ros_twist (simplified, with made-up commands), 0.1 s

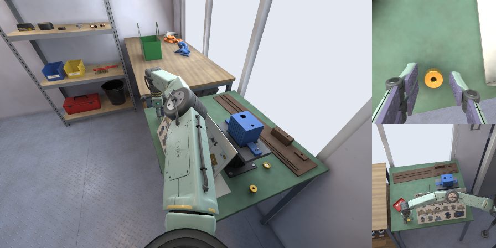R 911 146 34, 0 0 -100, -99 -10 0, 45. Base. Head 0 42. Camera 240 0 585, 74 0 -67, 0 -100 0

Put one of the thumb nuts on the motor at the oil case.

twist: {linear: {x: 0.001, y: 0.001, z: -0.004}, angular: {x: 0.00, y: 0.00, z: 0.00}}
gripper: {position: 0.005}
cmd_vel: {linear: {x: 0.000, y: 0.000}, angular: {z: 0.00}}
head: {pan: 0.00, tilt: 0.00}
